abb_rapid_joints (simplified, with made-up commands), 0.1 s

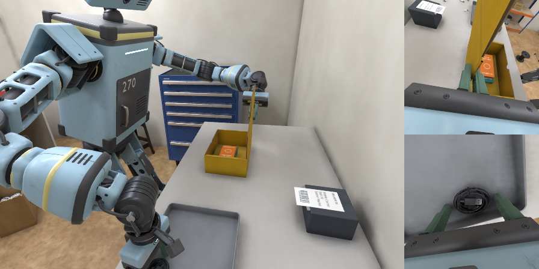R joints 56 76 -67 90 79 -66 21, 386 -533 20, 1 0 -100, -13 -99 0, 91. L joints 77 29 -64 63 119 -70 -76, 570 90 167, -8 -84 -54, -100 8 2, 6. Torso joints 489. Base. Camera 595 -809 518, -24 87 -44, 97 25 -5
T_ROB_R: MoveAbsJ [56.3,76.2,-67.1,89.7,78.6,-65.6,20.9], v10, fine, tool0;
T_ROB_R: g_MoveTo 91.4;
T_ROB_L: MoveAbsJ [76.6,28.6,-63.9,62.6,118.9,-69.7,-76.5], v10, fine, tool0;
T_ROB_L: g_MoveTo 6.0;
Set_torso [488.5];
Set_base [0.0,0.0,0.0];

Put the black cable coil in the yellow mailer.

T_ROB_R: MoveAbsJ [56.0,75.9,-67.1,89.3,78.5,-65.3,20.8], v40, fine, tool0;
T_ROB_R: g_MoveTo 58.4;
T_ROB_L: MoveAbsJ [76.6,28.6,-64.1,62.5,118.7,-69.7,-76.3], v20, fine, tool0;
T_ROB_L: g_MoveTo 0.0;
Set_base [0.1,0.1,0.0];
